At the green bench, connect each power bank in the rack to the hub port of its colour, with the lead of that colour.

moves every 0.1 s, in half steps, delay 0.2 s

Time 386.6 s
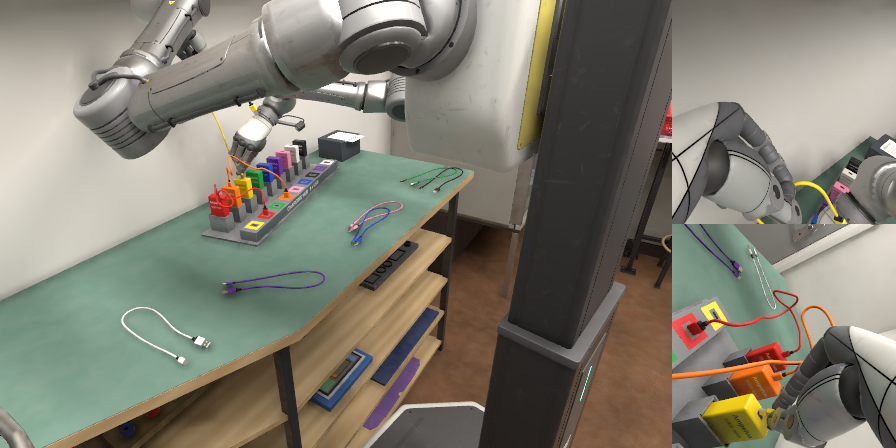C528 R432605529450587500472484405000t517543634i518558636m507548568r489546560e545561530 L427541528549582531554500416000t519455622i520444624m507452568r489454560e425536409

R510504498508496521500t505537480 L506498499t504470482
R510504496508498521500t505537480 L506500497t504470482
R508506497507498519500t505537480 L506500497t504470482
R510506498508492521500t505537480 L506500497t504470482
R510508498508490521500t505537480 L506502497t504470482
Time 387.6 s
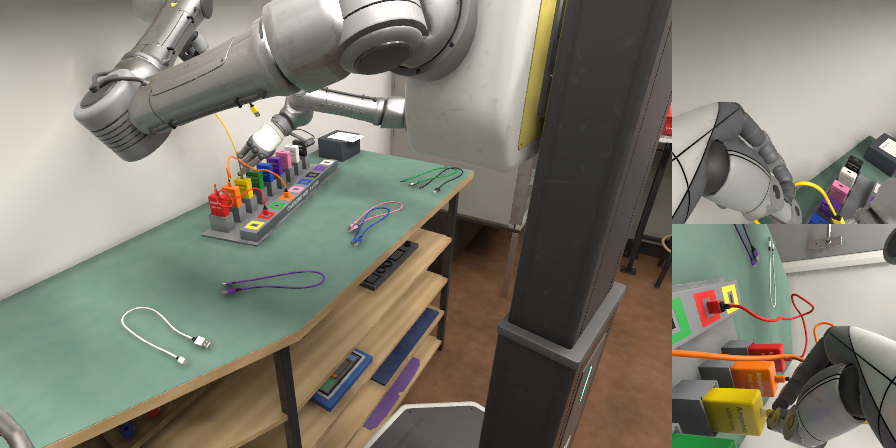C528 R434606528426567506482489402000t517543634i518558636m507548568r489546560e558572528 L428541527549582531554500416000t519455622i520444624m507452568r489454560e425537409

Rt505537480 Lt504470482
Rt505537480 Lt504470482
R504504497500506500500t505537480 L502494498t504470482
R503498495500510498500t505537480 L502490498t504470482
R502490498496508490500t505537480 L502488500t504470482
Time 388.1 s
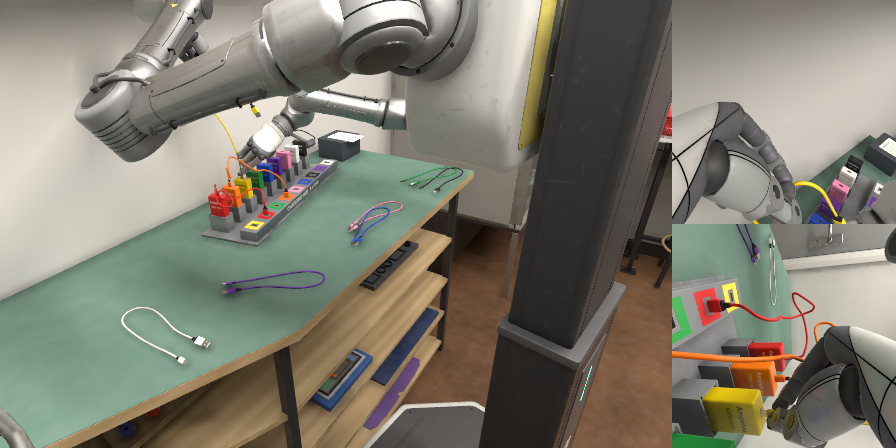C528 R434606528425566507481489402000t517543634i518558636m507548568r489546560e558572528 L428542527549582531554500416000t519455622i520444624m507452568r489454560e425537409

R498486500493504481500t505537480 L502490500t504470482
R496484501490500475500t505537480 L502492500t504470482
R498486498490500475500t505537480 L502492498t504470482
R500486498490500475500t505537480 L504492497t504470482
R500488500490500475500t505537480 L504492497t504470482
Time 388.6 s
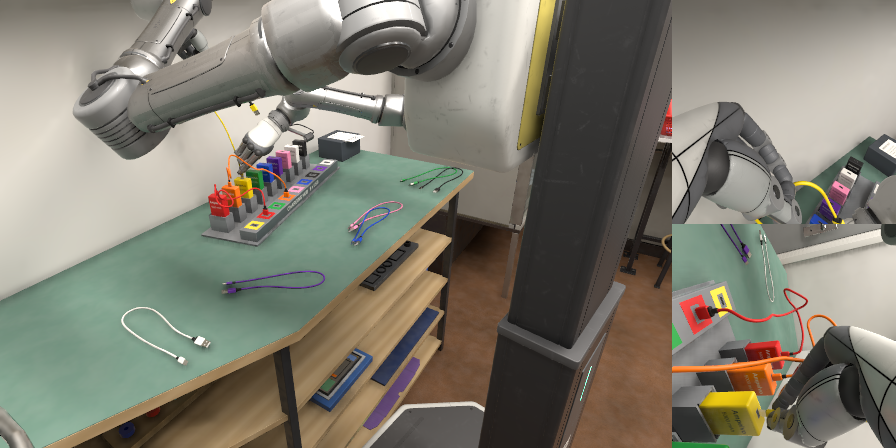C528 R434604529435575507475487404000t517543634i518558636m507548568r489546560e555570529 L428540527549582531554500416000t519455622i520444624m507452568r489454560e425536409

R500492500493500485500t505537480 L504494499t504470482
R502496500t505537480 Lt504470482
Rt505537480 Lt504470482
Rt505537480 Lt504470482
Rt505537480 Lt504470482
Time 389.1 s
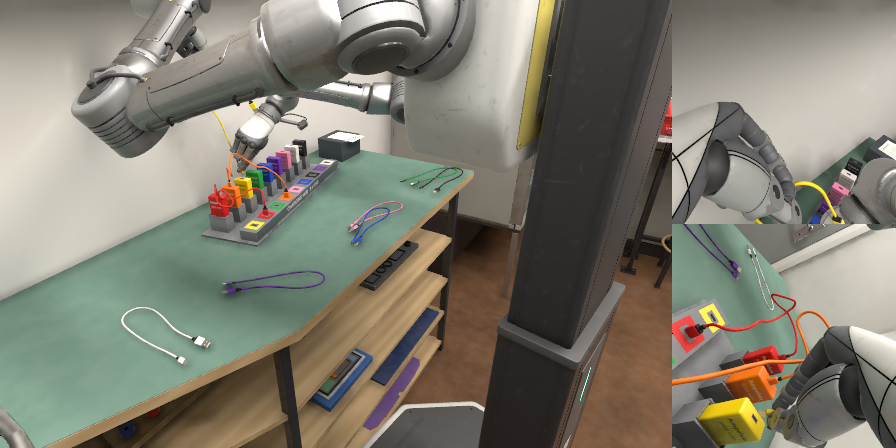C528 R434603528448585502472485405000t517543634i518558636m507548568r489546560e549563531 L428539527549582531554500416000t519455622i520444624m507452568r489454560e424535409

Rt505537480 Lt504470482
R502502498502504498500t505537480 L502502498t504470482
R502508498503510493500t505537480 L502506498t504470482
R500510498501510494500t505537480 L502506500t504470482
R498506498t505537480 L502504500t504470482
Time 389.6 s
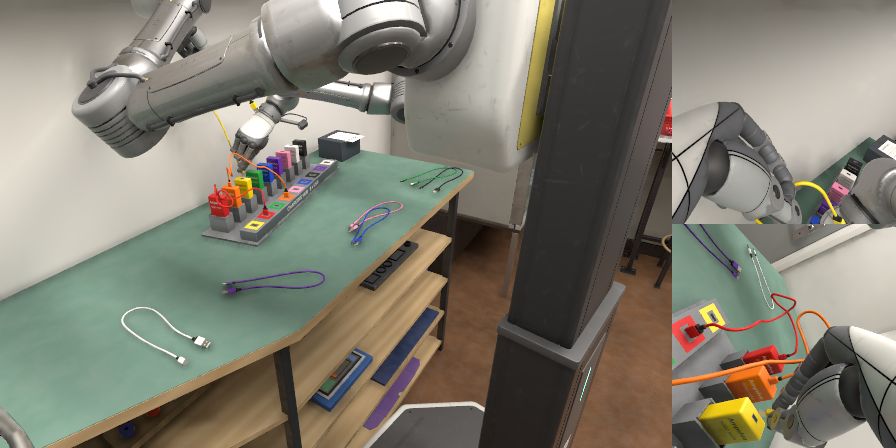C528 R434603528448585502472485405000t517543634i518558636m507548568r489546560e549563531 L428539527549582531554500416000t519455622i520444624m507452568r489454560e424536409

R498502500t505537480 L500502500t504470482
R498500500t505537480 L498500500t504470482
R498500500t505537480 Lt504470482
R498498500t505537480 L500498500t504470482
Rt505537480 Lt504470482
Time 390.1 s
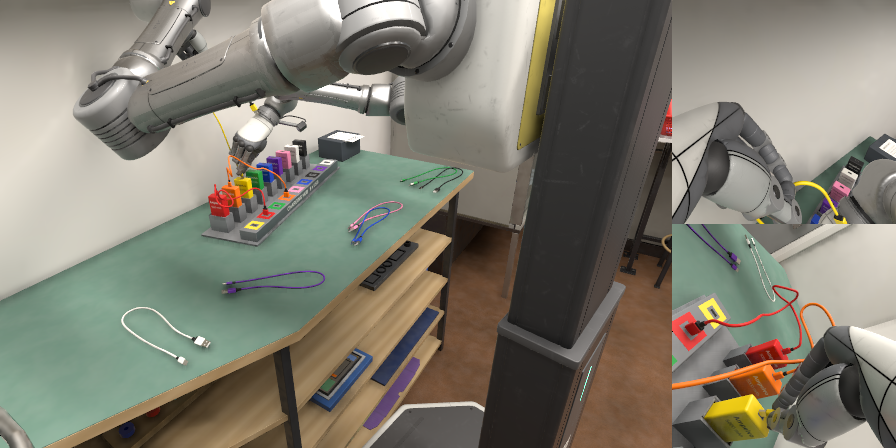C528 R433605529451587505466487407000t517543634i518558636m507548568r489546560e548563530 L427541527549582531554500416000t519455622i520444624m507452568r489454560e425536409

Rt505537480 Lt504470482
Rt505537480 Lt504470482
Rt505537480 Lt504470482
Rt505537480 L502498500t504470482
R500498500t505537480 Lt504470482
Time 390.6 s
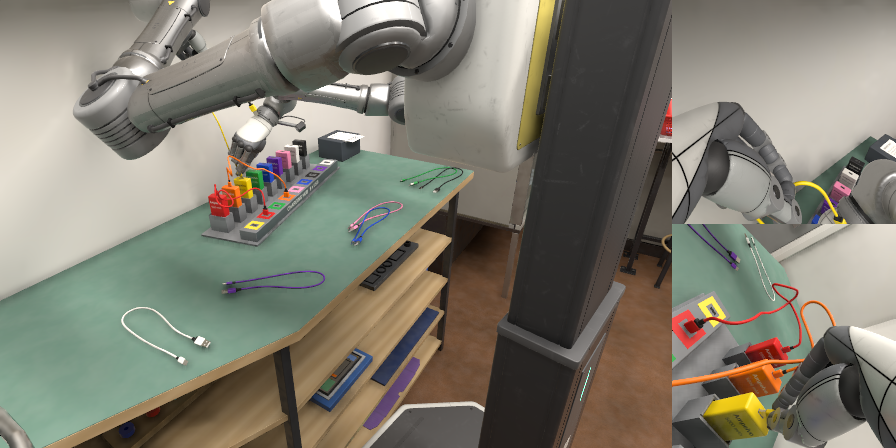C528 R432605529451587505466487407000t517543634i518558636m507548568r489546560e547563530 L427541528549582531554500416000t519455622i520444624m507452568r489454560e425536409

R498498500502500502500t505537480 L502498500t504470482
R502498498506500509500t505537480 Lt504470482
R506500497507500517500t505537480 Lt504470482
R510502496508498525500t505537480 Lt504470482
R512504496511498529500t505537480 L506498497t504470482
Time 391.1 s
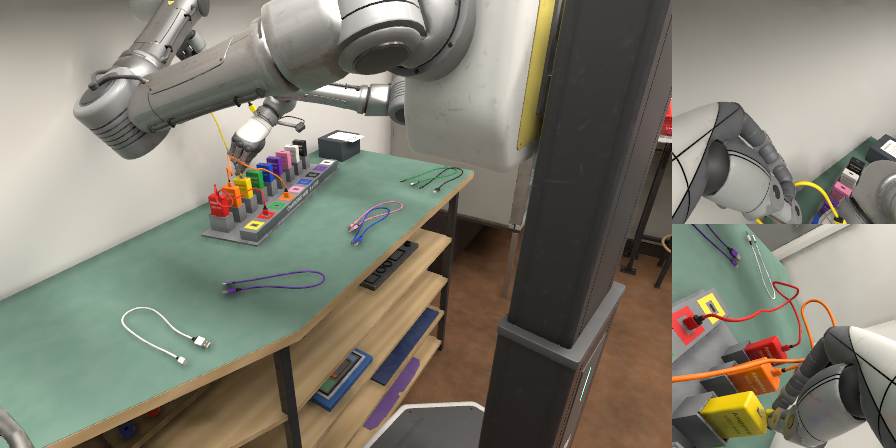C528 R432605529449586507467488406000t517543634i518558636m507548568r489546560e548564529 L427541528549582531554500416000t519455622i520444624m507452568r489454560e425536409

R512506496511498529500t505537480 L508500497t504470482
R512506496510496525500t505537480 L508500497t504470482
R510506496507496517500t505537480 Lt504470482
Rt505537480 L502500500t504470482
Rt505537480 Lt504470482
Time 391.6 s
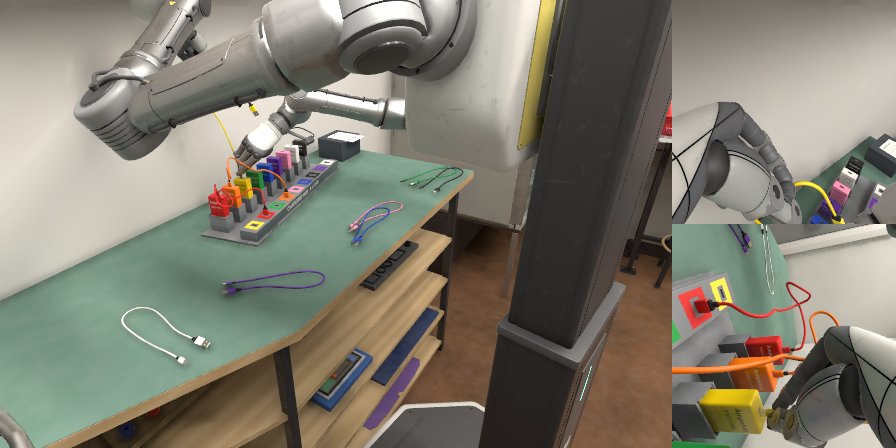C528 R433605528430570513472489405000t517543634i518558636m507548568r489546560e558573527 L428541527549582531554500416000t519455622i520444624m507452568r489454560e425537409

R500502500500500502500t505537480 Lt504470482
Rt505537480 Lt504470482
Rt505537480 Lt504470482
Rt505537480 Lt504470482
Rt505537480 Lt504470482
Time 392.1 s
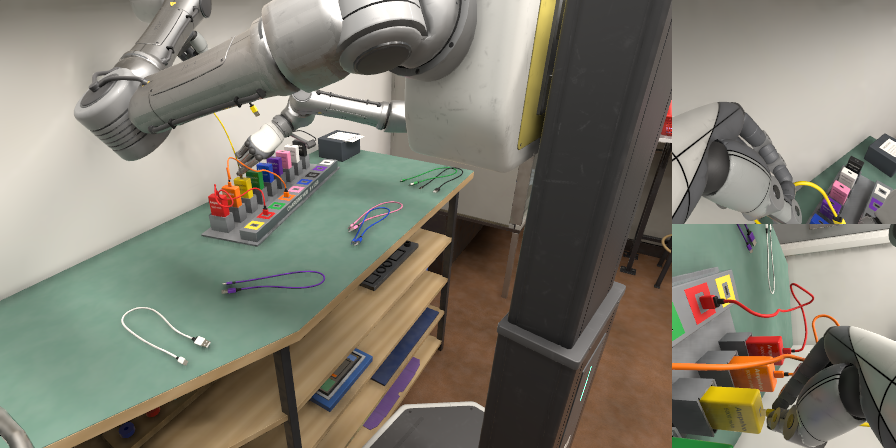C528 R433606528427567513473489404000t517543634i518558636m507548568r489546560e560574527 L428541528549582531554500416000t519455622i520444624m507452568r489454560e425537409

R504504497500504502500t505537480 Lt504470482
R504506497503506504500t505537480 Lt504470482
R504508499500496500500t505537480 Lt504470482
R502510500500486498500t505537480 Lt504470482
R500510500500492498500t505537480 Lt504470482
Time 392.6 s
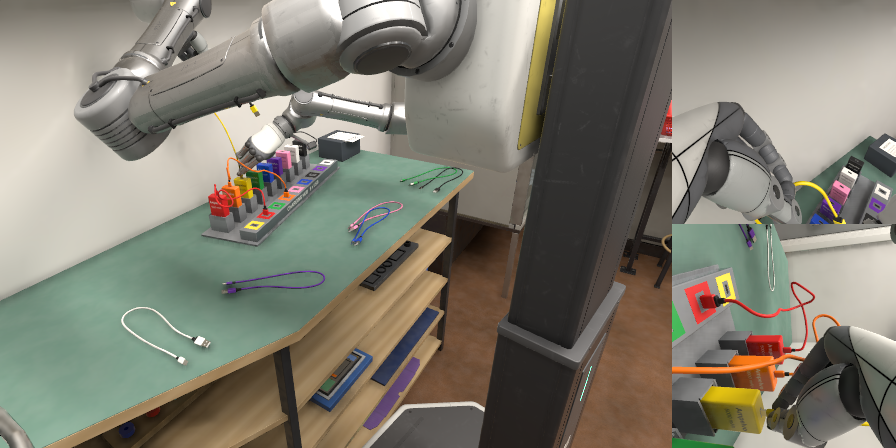C528 R434606528426565515471489405000t517543634i518558636m507548568r489546560e561576526 L428541528549582531554500416000t519455622i520444624m507452568r489454560e425537409

R502512500500504500500t505537480 Lt504470482
R502510498500508500500t505537480 Lt504470482
R502510498t505537480 Lt504470482
Rt505537480 Lt504470482
Rt505537480 Lt504470482
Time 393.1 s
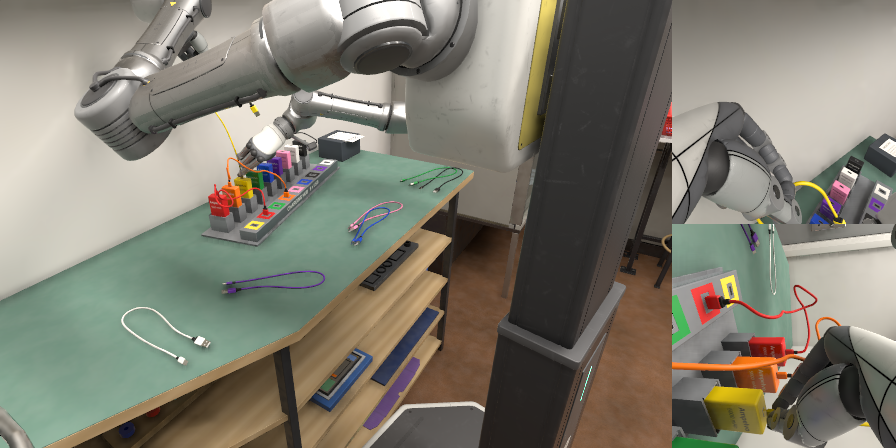C528 R434606528426565513473490404000t517543634i518558636m507548568r489546560e561575526 L428541527549582531554500416000t519455622i520444624m507452568r489454560e425537409

Rt505537480 Lt504470482
Rt505537480 Lt504470482
R502510500498498498500t505537480 Lt504470482
R502512502495494497500t505537480 Lt504470482
R502514502493494495500t505537480 Lt504470482
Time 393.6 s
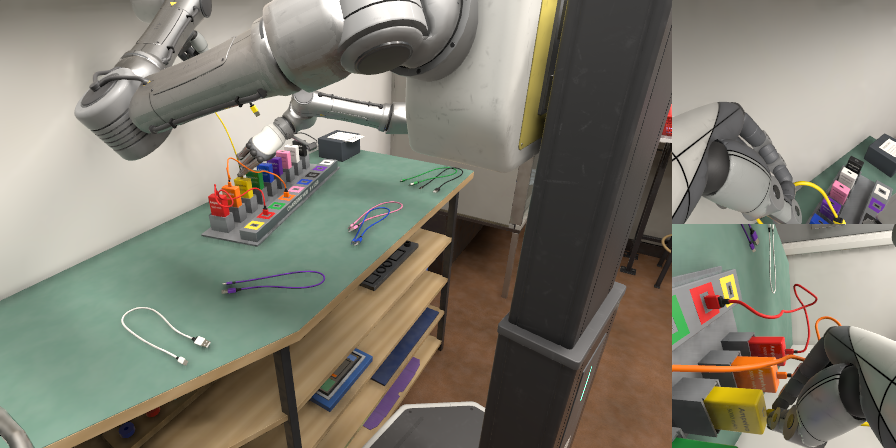C528 R434607528426565514473490404000t517543634i518558636m507548568r489546560e561575526 L428541527549582531554500416000t519455622i520444624m507452568r489454560e425537409

R500514502t505537480 Lt504470482
R500514500498498498500t505536480 Lt504470482
Rt504536481 Lt504470482
Rt504536481 Lt504470482
Rt504536481 Lt504470482
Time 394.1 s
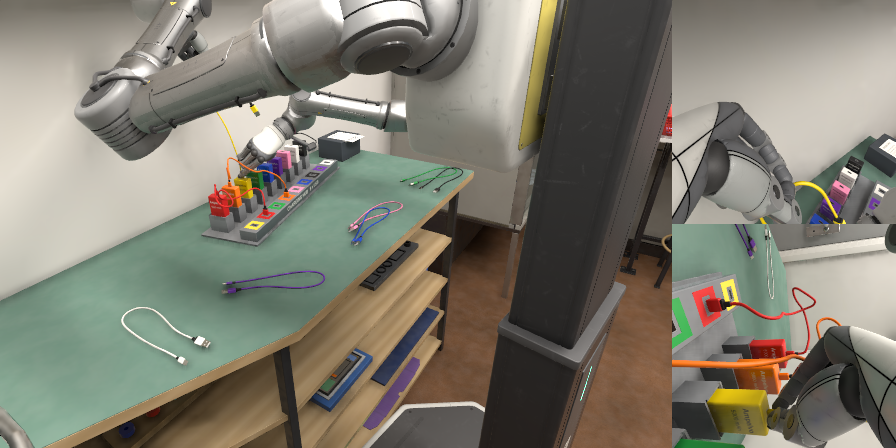C528 R434607528426567509476486404000t517543634i518558636m507548568r489546560e559574527 L428541527549582531554500416000t519455622i520444624m507452568r489454560e425537409

Rt504536481 Lt504470482
Rt504536481 Lt504470482
Rt504536481 Lt504470482
Rt504536481 L500500500t504470482
Rt504536481 Lt504470482
Rt504536481 Lt504470482
Rt504536481 Lt504470482
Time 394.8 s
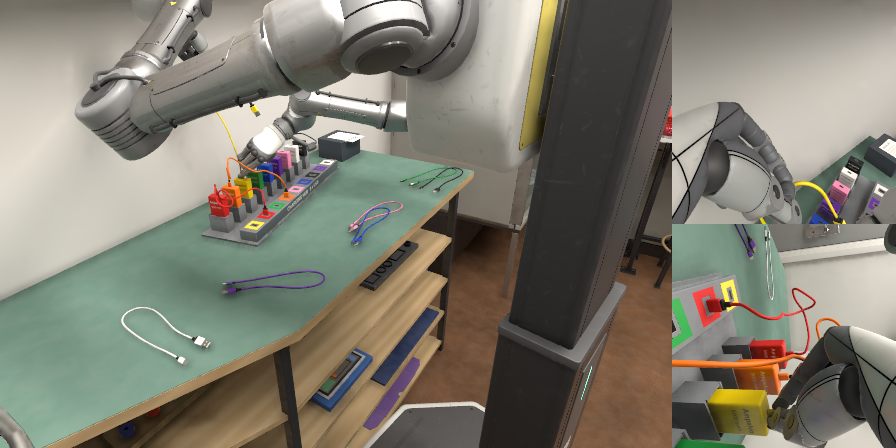C528 R434607528426567508477486404000t517543634i518558636m507548568r489546560e559573527 L428541527549582531554500416000t519455622i520444624m507452568r489454560e425537409

Rt504536481 Lt504470482
R502512500t504536481 Lt504470482
R502508500t504536481 Lt504470482
R502504498502502498500t504536481 Lt504470482
R502502498504502499500t503528486i506470484m500500502r500499502 L500498498t504470482
R502500498t501513495i503485494m500499508r500499506 Lt504470482
Rt499497500i500502499m500499506r500500508 Lt504470482
Rt499491501i499509500m500499509r500498509 Lt504470482
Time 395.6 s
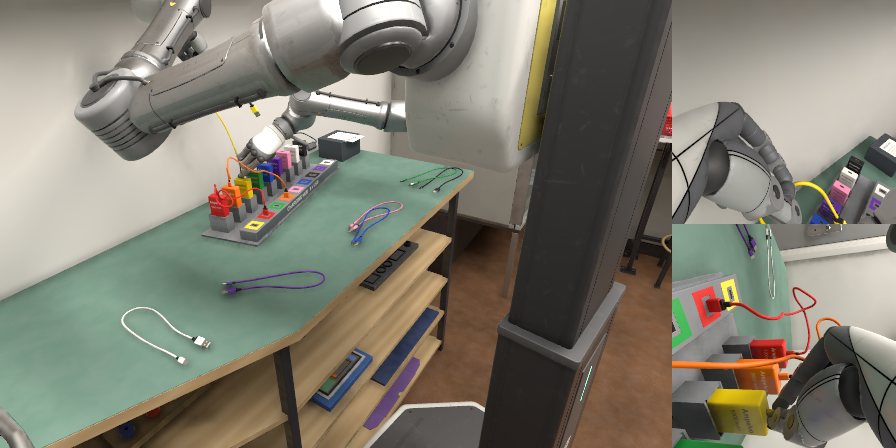C528 R434607528426567510476487404000t517543634i518558636m507548568r489546560e560574527 L428541528549582531554500416000t519455622i520444624m507452568r489454560e425537409

Rt498487500i498513499m500500503r500499505 Lt504470482
Rt498489500i498512499m500500502r500499503 Lt504470482
Rt499496500i499505500m500500502 Lt504470482
Ri500500501 Lt504470482
Ri500498501 Lt504470482
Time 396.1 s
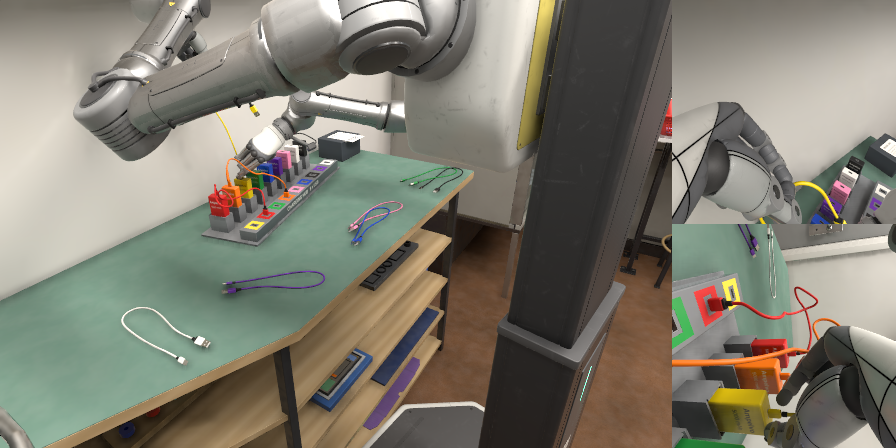C528 R434608528426567510476488404009t516533634i517568635m507547578r489544571e560574527 L427541527549582531554500416000t519455622i520444624m507452568r489454560e425537409

Rt500501500m500500501 Lt504470482
Lt504470482
Lt504470482
Lt504470482
Lt504470482
L504498499t504470482
L506498499t504470482
Lt504470482
Lt504470482
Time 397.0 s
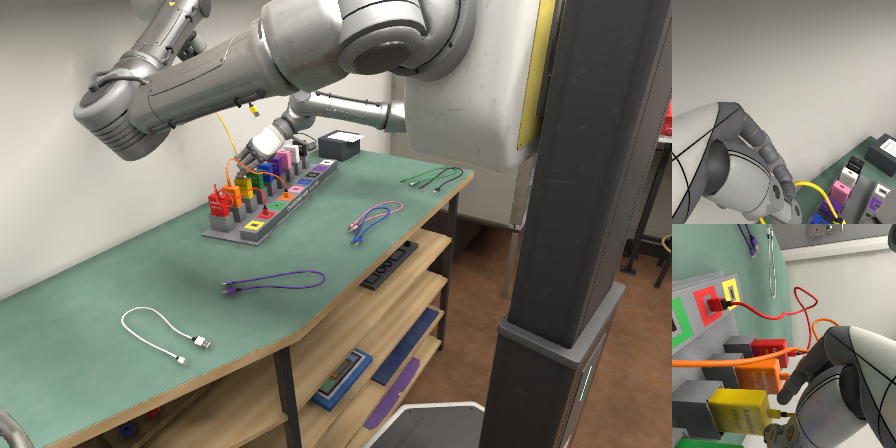C528 R434608528426567510476488404011t515531634i517570636m507547580r489544572e560574527 L428541527549582531554500416000t519455622i520444624m507452568r489454560e425537409

Lt504470482
Lt504470482
R506496497 L504498499t504470482
R511492494 L508498499t504470482
R521486492 L514500500t504470482
R533478489 L520502501t504470482
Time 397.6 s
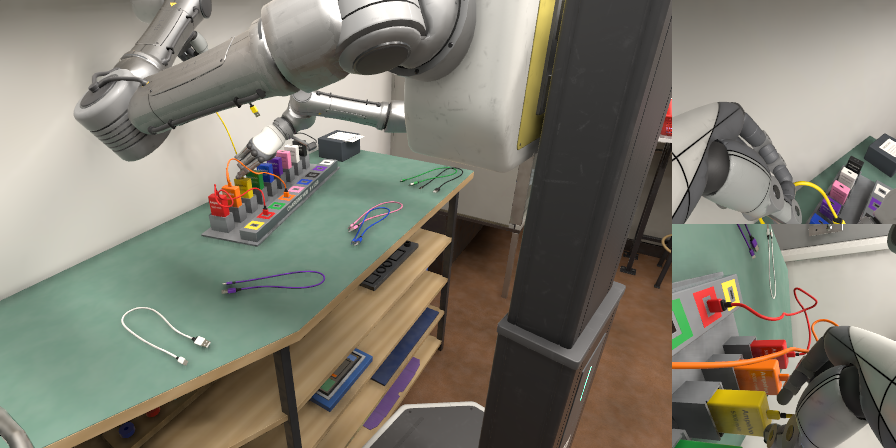C528 R434607528426567510476488404011t515531634i517570636m507547580r489544572e560574527 L428541528549582531554500416000t519455622i520444624m507452568r489454560e425537409

R546468484502502500500 L525502502t504470482
R558458482502504502500 L527504502t504470482
R566452485505506503500 L527504502t504470482
R573444486505508505500 L527504502t504470482
R577440487505508505500 L523504502t504470482
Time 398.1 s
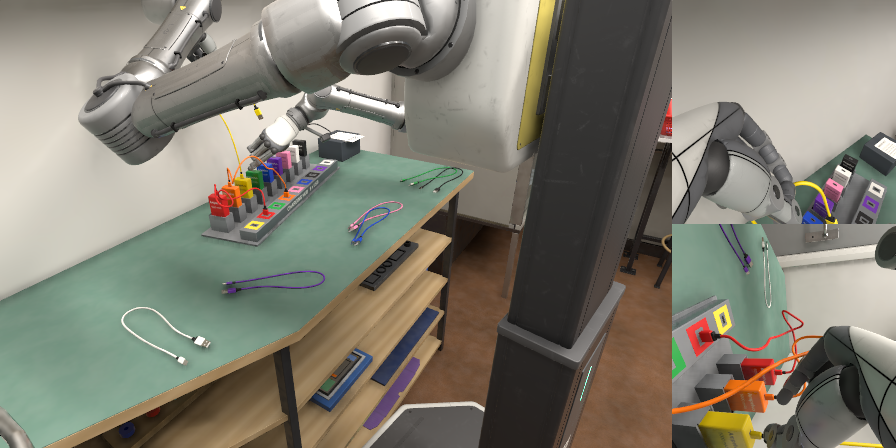C528 R446599525426566513473489404011t515531634i517570636m507547580r489544572e571577529 L433542528549582531554500416000t519455622i520444624m507452568r489454560e426538409

R577438487507508505500 L516502501t504470482
R569436491507510505500 L510500500t504470482
R559430499507510505500 Lt504470482
R546424507509512507500 Lt504470482
R529418514509514507500 Lt504470482
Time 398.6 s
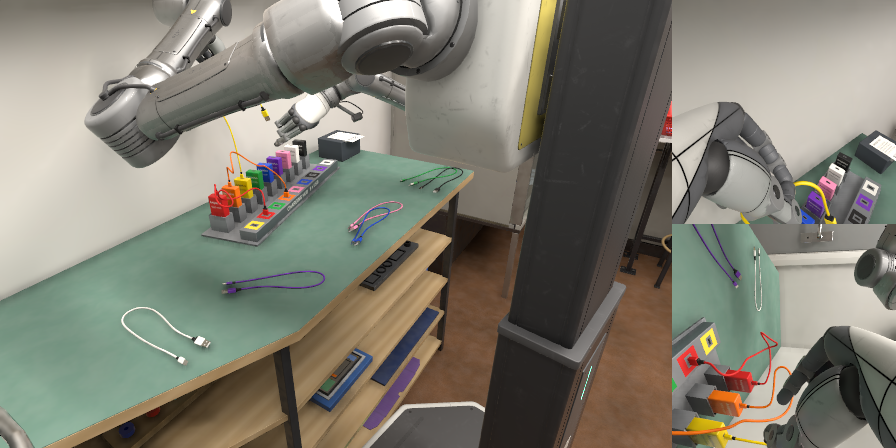C528 R466582522425562524465494406011t515531634i517570636m507547580r489544572e590580530 L438543529549582531554500416000t519455622i520444624m507452568r489454560e426540410

R513418520509512507500 Lt504470482
R506424521509512507500e479484518 Lt504470482
R501438518507510505500e478490512 Lt504470482
R500456512505506503500 Lt504470482
R501472508503504504500 Lt504470482
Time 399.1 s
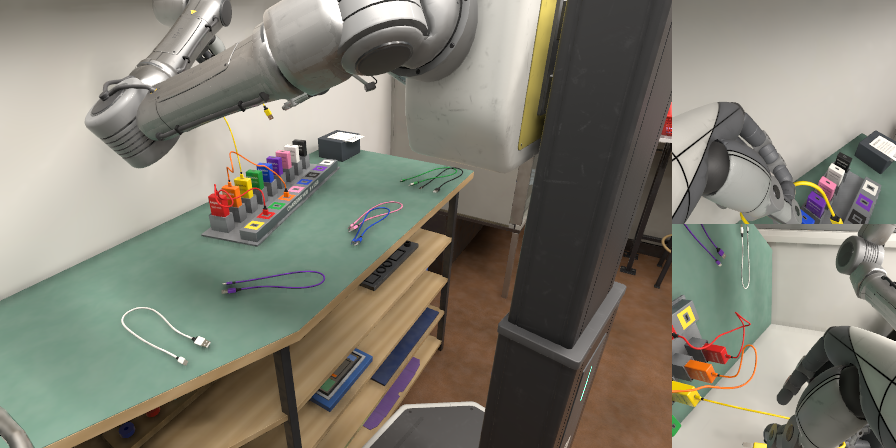C528 R471561528425555538455499411011t515531634i517570636m507547580r489544572e593577534 L437544529549582531554500416000t519455622i520444624m507452568r489454560e426540410

Lt504470482
R502496498 Lt504470482
Lt504470482
Lt504470482
Lt504470482
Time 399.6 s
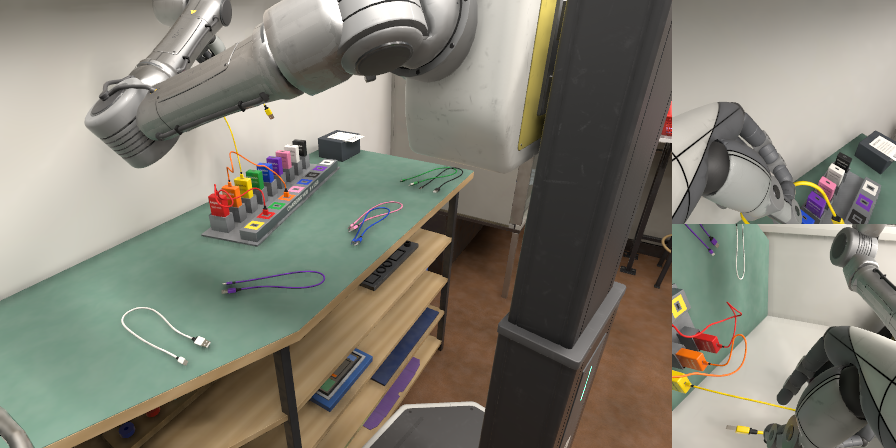C528 R471556530425553540453500412011t515531634i517570636m507547580r489544572e591575536 L437543529549582531554500416000t519455622i520444624m507452568r489454560e426540410

Lt504470482
R502500498 Lt504470482
Lt504470482
Lt504470482
Lt504470482
Lt504470482
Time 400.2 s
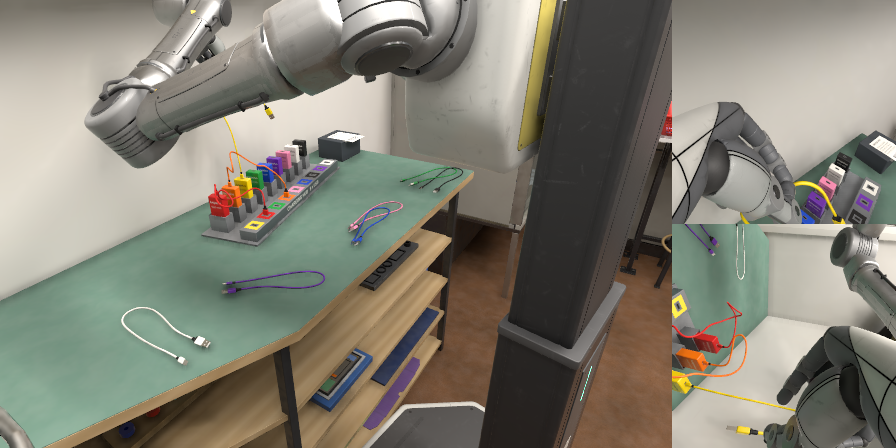C528 R471556529425553540453500412011t515531634i517570636m507547580r489544572e591575536 L437543529549582531554500416000t519455622i520444624m507452568r489454560e426540410

Lt504470482
Lt504470482
Lt504470482
Lt504470482
Lt504470482
Lt504470482
R498500500502498498500 Lt504470482
R492502503501492494500 Lt504470482
R487506508503484491500 L500498498t504470482
R482508513504480487500 Lt504470482
R476508516504476485500 Lt504470482
R474508516504472485500 Lt504470482
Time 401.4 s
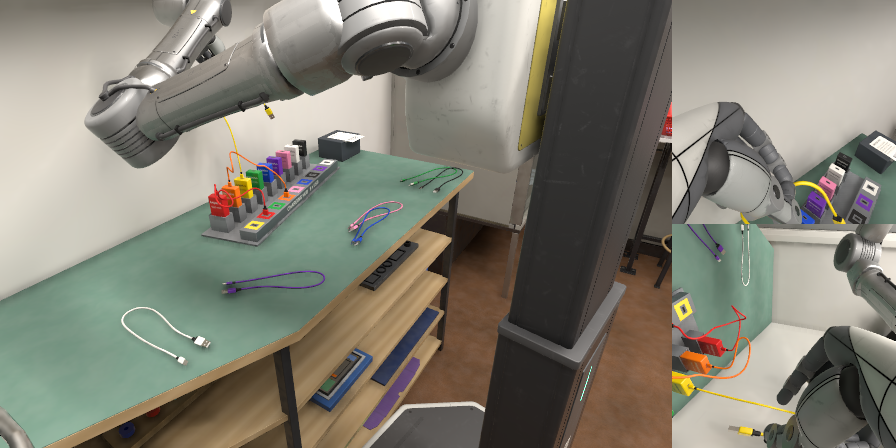C528 R470557530425555537456502410011t515531634i517570636m507547580r489544572e589571539 L437543529549582531554500416000t519455622i520444624m507452568r489454560e426540410

R476510516503472483500 Lt504470482
R476510514503474483500 Lt504470482
R474510512502476488500 Lt504470482
R473512510502482489500 Lt504470482
R477516508501490494500 Lt504470482
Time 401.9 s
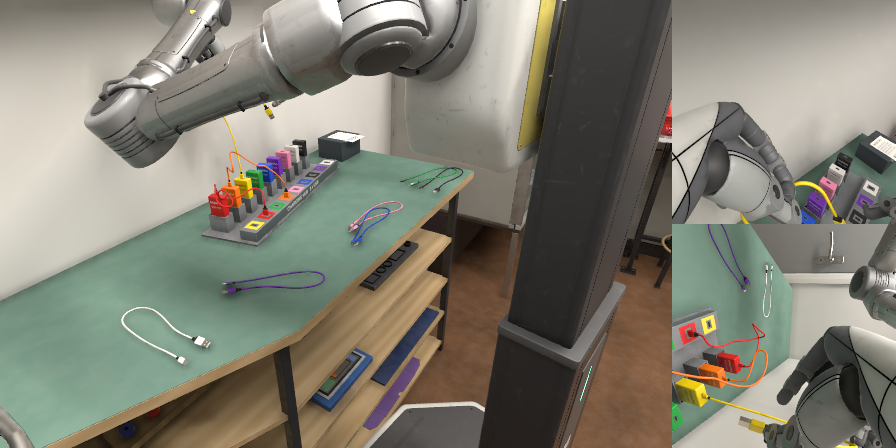C528 R462561535427565520483511402011t515531634i517570636m507547580r489544572e581557549 L437543529549582531554500416000t519455622i520444624m507452568r489454560e426540410

R478520504501496496500 Lt504470482
R484518503 Lt504470482
R490510500500500500500 Lt504470482
R496504499 Lt504470482
Lt504470482
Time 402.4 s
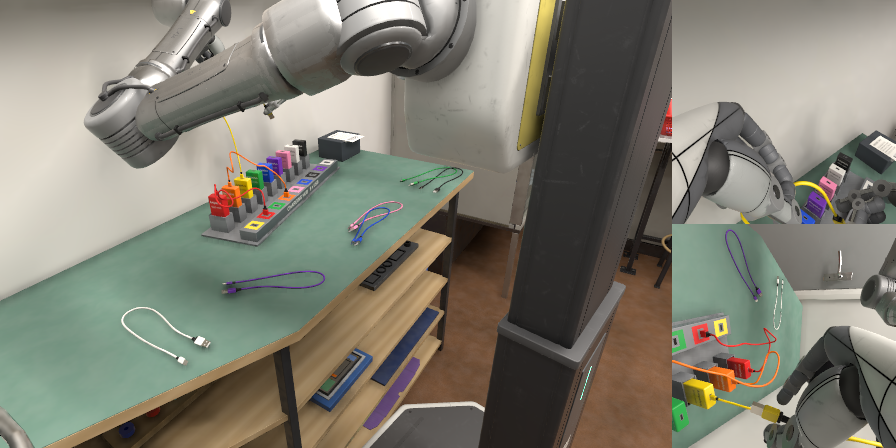C528 R455566537429569514493512401011t515531634i517570636m507547580r489544572e572554549 L437543529549582531554500416000t519455622i520444624m507452568r489454560e426540410

Lt504470482
Lt504470482
Lt504470482
Lt504470482
R500496498502500498500 Lt504470482
R500494498501502492500 Lt504470482
R502494498500502490500 Lt504470482
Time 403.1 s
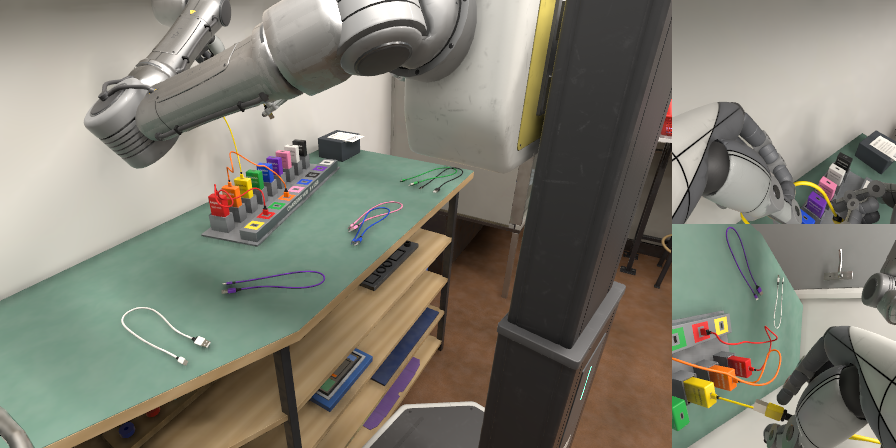C528 R455567537429569514493512401011t515531634i517570636m507547580r489544572e572554548 L437543529549582531554500416000t519455622i520444624m507452568r489454560e426540410

R502496498 Lt504470482
R502498500500500498500 Lt504470482
Lt504470482
Rt500502500i500496500 Lt504470482
Rt501504500i501494500 Lt504470482
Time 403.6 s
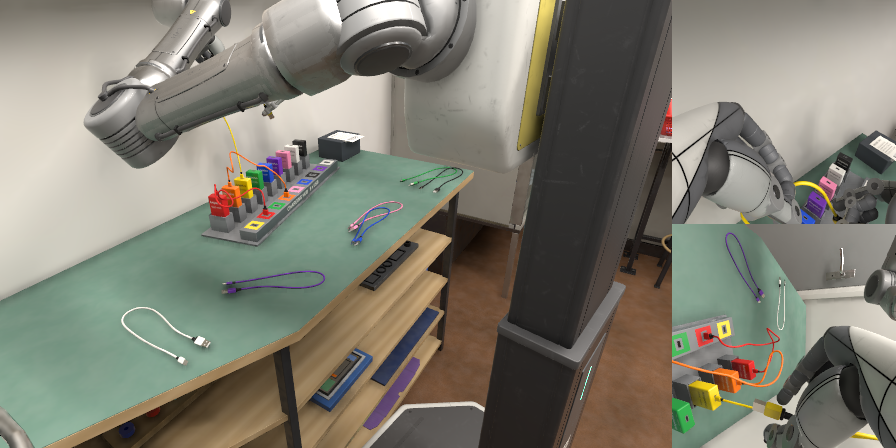C528 R455567537433573514493512401011t515531634i517570636m507547580r489544572e570552549 L437543529549582531554500416000t519455622i520444624m507452568r489454560e426540410

Rt501504500i501494500 Lt504470482
Rt501504500i501494500 Lt504470482
Rt500504500i500494500 Lt504470482
Rt500504500i500494500 Lt504470482
Rt501504500i501494499 Lt504470482
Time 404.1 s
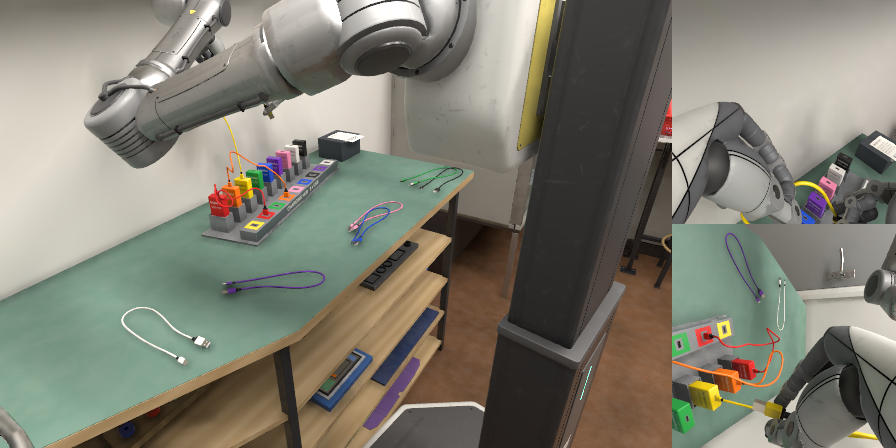C528 R455567537433573514493512401002t516536634i518562636m507547580r489544572e570552549 L437543529549582531554500416000t519455622i520444624m507452568r489454560e426540410

Rt500501500i501496499 Lt504470482
Rt501512496i502487495m500500499r500500498 Lt504470482
Rt503526489i505474488m500500497r500500497 Lt504470482
Rt505538480i508464478m500500496r500500497 Lt504470482
Rt505537481r500500497 Lt504470482
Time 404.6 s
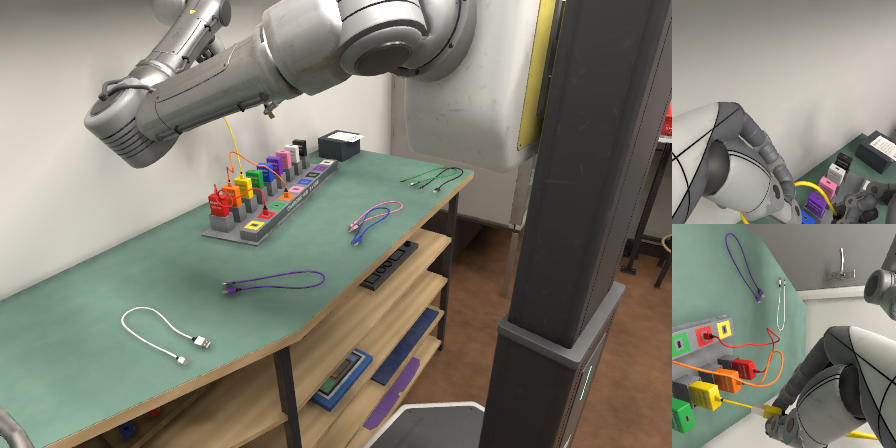C528 R455567537433573514493512401000t517539634i518557636m507547579r489544571e570552549 L437543529549582531554500416000t519455622i520444624m507452568r489454560e426540410

R501500494t505536481i508463478m500500497r500500497 L505498495t504470482
R502506486t505536481m500500497r500500497 L509502492t504470482
R502516473500502502500t505536481m500500497r500500497 L512508484t504470482
R499526460498506502500t504535482m500500497r500501497 L513518469t504470482
R499536443496508503500t504535482m500500497r500501497 L513530453t504470482
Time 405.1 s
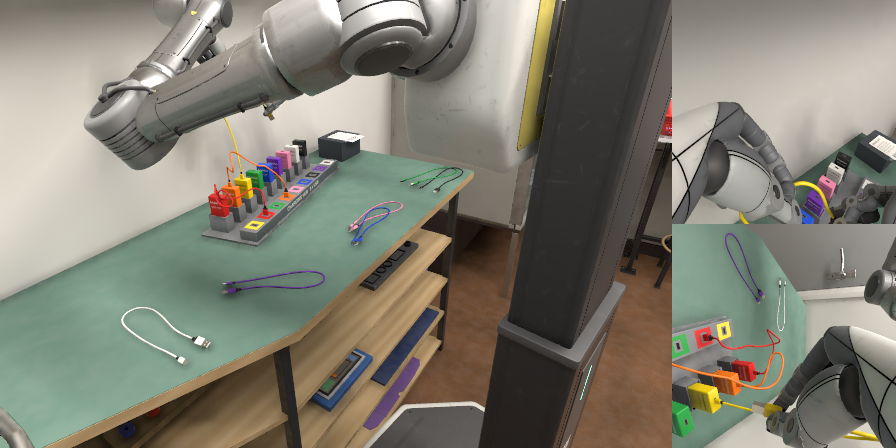C528 R455567536433573514493512401000t517541634i518557636m507547574r489544566e570552549 L438544528549582531554500416000t519455622i520444624m507452568r489454560e426541410

R498548427497508505500t504535482m500500497r500501497 L510540440t504470482e499526441
R499556417499510506500t504535482m500500497e506568452 L511550431t504470482
R500560411497510507500t504535482m500501498r500501498 L510554425t504470482
R500564413497512505500t504535482m500501498 L510558425t504470482
R499566417497512505500t504535482 L513564431t504470482
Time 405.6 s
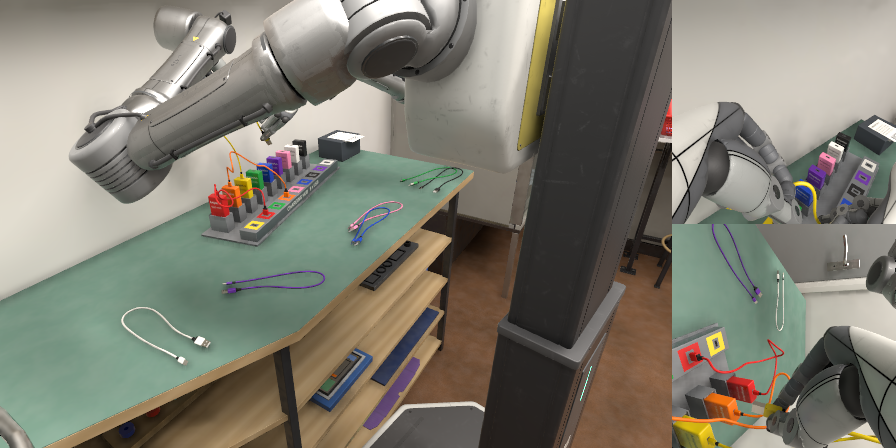C528 R454581518432571518484510402000t517541634i518557636m507547569r489545561e572565541 L441555513548582531554500416000t519455622i520444624m507452568r489454560e426548396

R500570425497512507500t504535482m500501499 L514568439t504470482
R501574433495514507500t504535482e517568420 L514572447t504470482
R501578443495514507500t504535482e519564418 L511576454t504470482
R497578454497514507500t504535482e518554424 L504578463t504470482
R493572467497512507500t504535482e511540433 L495572472t504470482
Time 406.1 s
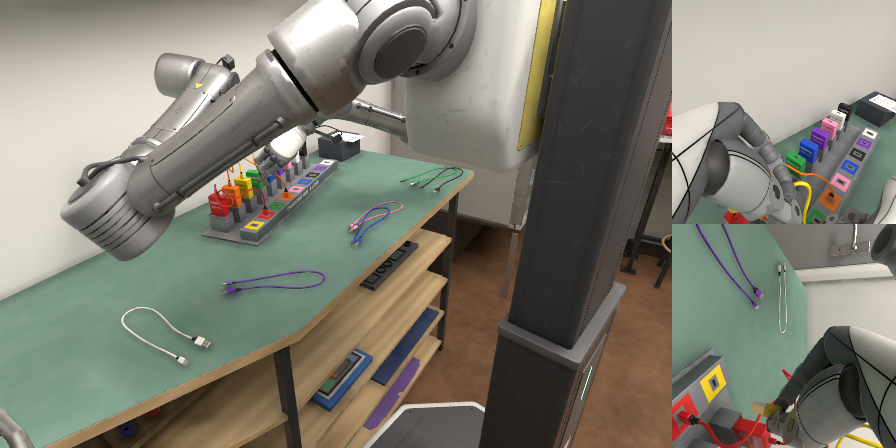C528 R453600497431568523472504404000t517541634i518557636m507549568r489546560e575584522 L444574496549582531554500416000t519455622i520444624m507452568r489454560e432558375

R487560480497510505500t504535482 L487560482t504470482
R482548491496508501500t504535482 L482546491t504470482
R482532499498506498500t504535482 L480530499t504470482
R483516505t504535482 L481516505t504470482
R487506506t504535482 L487506506t504470482
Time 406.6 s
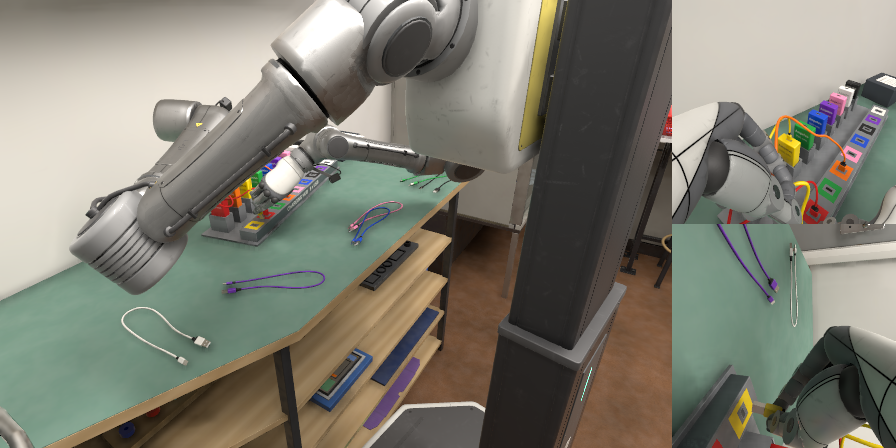C528 R448617491432567528462500407000t517541634i518557636m507549568r489546560e577594506 L440591490549582531554500416000t519455622i520444624m507452568r489454560e437565366

R492500503498500498500t504535482 L493500505t504470482
R498498500t504535482 Lt504470482
R502496500500500500500t504535482 L502496500500500502500t504470482
Rt504535482 Lt504470482
Rt504535482 L504498499t504470482
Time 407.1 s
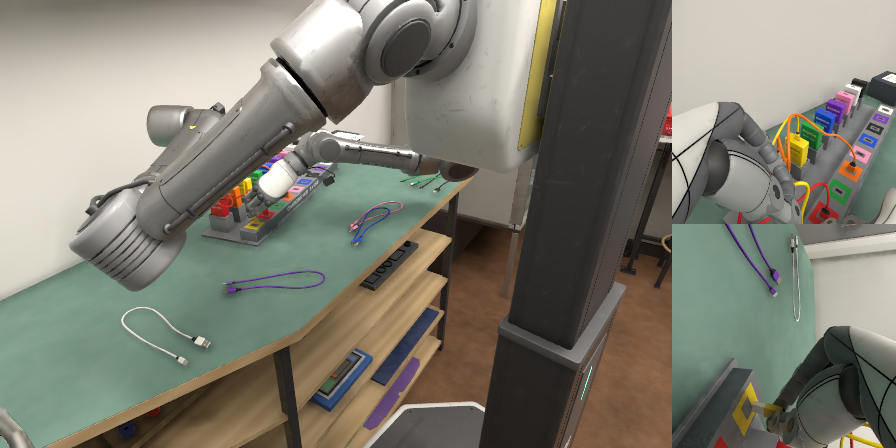C528 R445619492433568528462500408000t517541634i518557636m507549568r489546560e573593506 L437592491549582531554499416000t519455622i520444624m507452568r489454560e437564367

Rt504535482 Lt504470482
Rt504535482 Lt504470482
R502498502t504535482 L504498501t504470482
Rt504535482 Lt504470482
R502498502t504535482 L504498501t504470482
Rt504535482 Lt504470482
Rt504535482 Lt504470482
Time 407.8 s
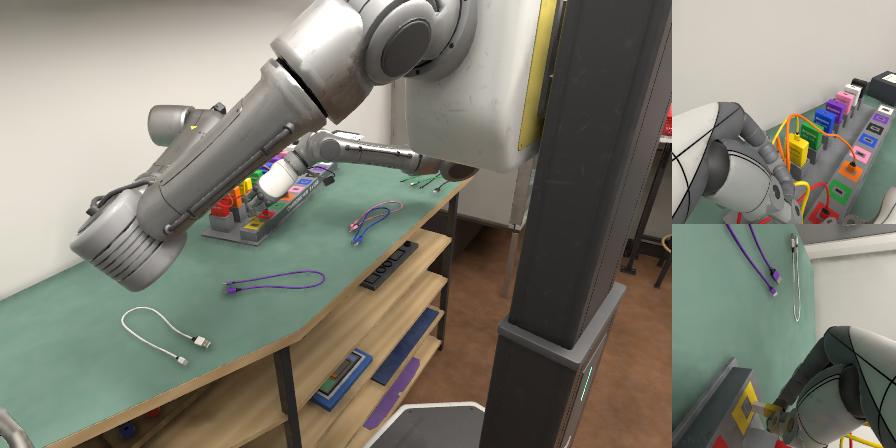C528 R445619492433568528462500408000t517541634i518557636m507549568r489546560e573593506 L437592491548582531554500416000t519455622i520444624m507452568r489454560e437564367

Rt504535482 Lt504470482
R504504499490494504500t504535482 L504504499t504470482
R504510501481488507500t504535482 L504510497t504470482
R503508506483492507500t504535482 L500510500t504470482
R499504504t504535482 L498504502t504470482
R494502503t504535482 L496500503t504470482
R494502501t504535482 L494500501t504470482
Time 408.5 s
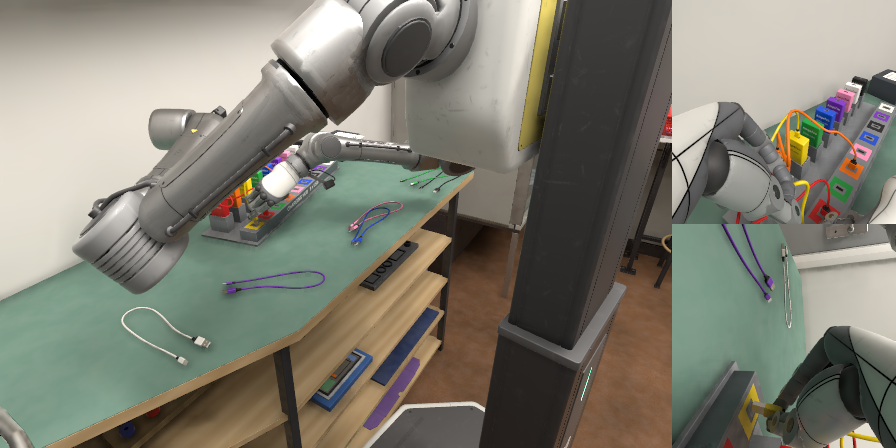C528 R445621492429568518467490406000t517541634i518557636m507549568r489546560e575591511 L437594491548582531553500416000t519455622i520444624m507452568r489454560e438565367

R496500503t504535482 L494500503t504470482
R496498503t504535482 L496500503t504470482
R498498502503500506500t504535482 L500498502t504470482
R502500500504498512500t504535482 L502498502t504470482
R508502499507498519500t504535482 L506498499t504470482
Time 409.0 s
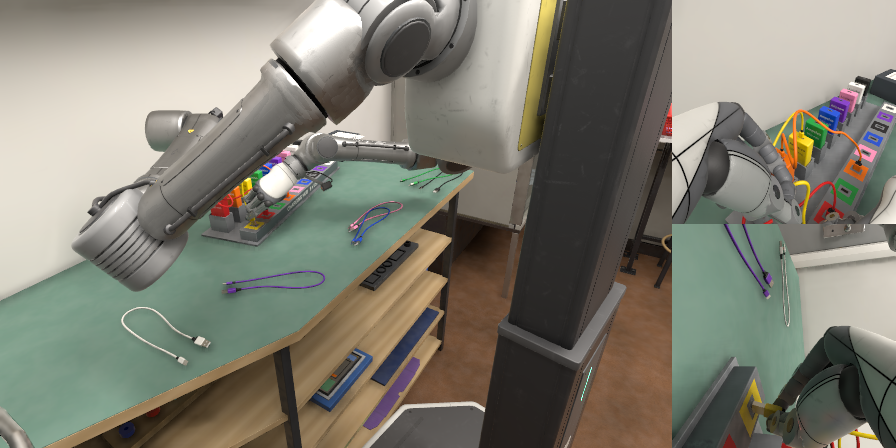C528 R443621493429568517467489406000t517541634i518557636m507549568r489546560e573590511 L435595492548582531553500416000t519455622i520444624m507452568r489454560e437565367

R512504498510498525500t504535482 L510500496t504470482
R514506498510494525500t504535482e527506504 L510502496t504470482
R512506498508492521500t504535482 L510502498t504470482
R508508499505496515500t504535482 L508504499t504470482
R506508499504500512500t504535482 L506506499t504470482
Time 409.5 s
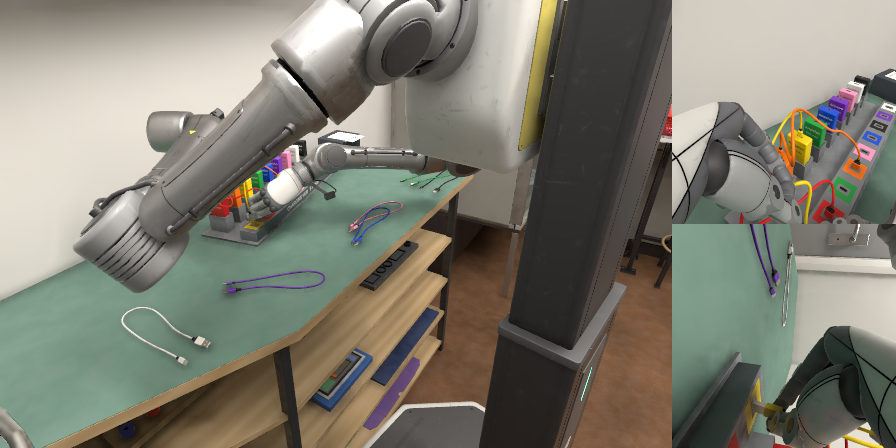C528 R444622492418553520471491405000t517541634i518557636m507549568r489546560e579592511 L436595492548582531554500416000t519455622i520444624m507452568r489454560e437565367

R506506497t504535482 Lt504470482
Rt504535482 L504500499t504470482
Rt504535482 Lt504470482
Rt504535482 Lt504470482
Rt504535482 Lt504470482
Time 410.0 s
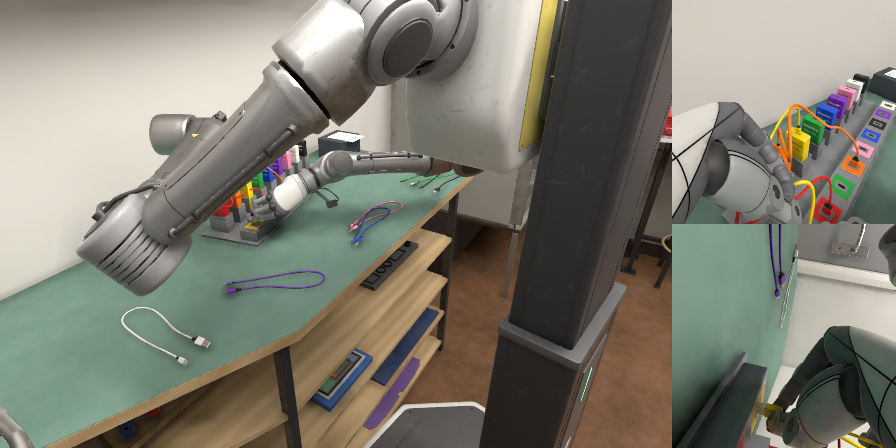C528 R445623492413545520473491404000t517541634i518557636m507549568r489546560e581592511 L437597491548582531554500416000t519455622i520444624m507452568r489454560e438566367

R502504500t504535482 Lt504470482
R502506500498498498500t504535482 L502500500t504470482
R502508502497496496500t504535482 L502502500t504470482
R500510502t504535482 L502504502t504470482
R502514500498498498500t504535482i508462477 Lt504470482
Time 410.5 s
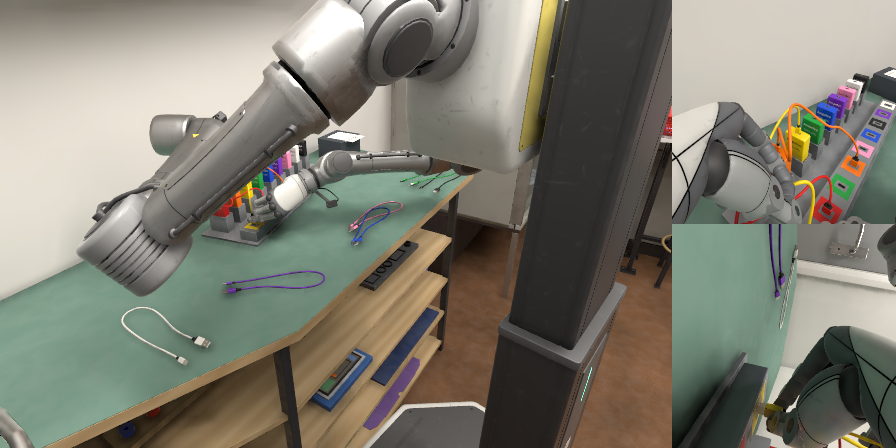C528 R445623492413545519474491404000t517541634i518557636m507549568r489546560e581592512 L437597491548582531554500416000t519455622i520444624m507452568r489454560e438566367

R502516502t504535482 L500502500t504470482
R500516502497498496500t504535482 L500502500t504470482
R500514502497498496500t504535482 L502502500t504470482
Rt504535482 Lt504470482
R500514500t503534482 Lt504470482
